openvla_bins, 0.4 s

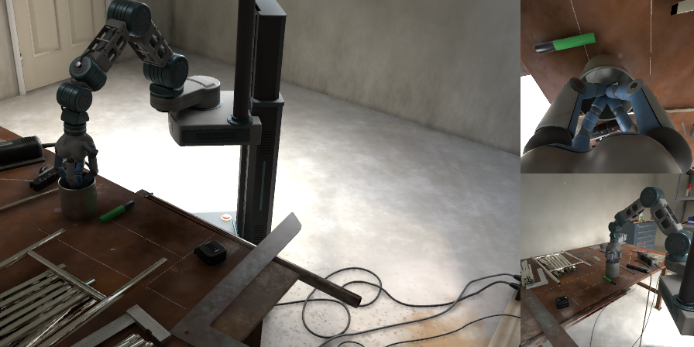R -532 26 1668, -13 88 45, -99 -12 -5, 7, tips 0 -14 156, 10 0 154, 0 11 154, -13 0 156. Camera 1002, 7 -86 -50

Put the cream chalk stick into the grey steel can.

128 129 128 128 128 128 31 128 121 130 138 128 132 128 137 132 117 128 132
